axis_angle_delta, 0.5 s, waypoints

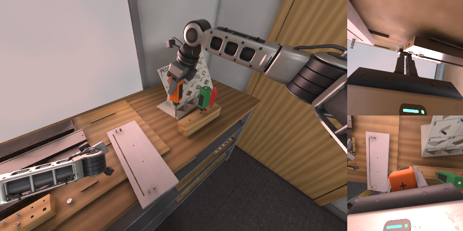R 584 -59 274, 23 27 -93, 76 -65 0, 42. L 483 318 62, 64 54 -54, -65 76 -1, 6. Base. Camera 124 -8 540, 75 -8 -66, -10 -99 0

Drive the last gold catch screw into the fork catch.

right position: -0.1 -0.1 0.1; rotation: -0.06 -0.31 0.95 0.3; gripper: 3.2
left position: 0.0 0.1 2.2; rotation: 0.19 -0.03 -0.98 0.2; gripper: 0.0
base: 0.0 0.0 0.0
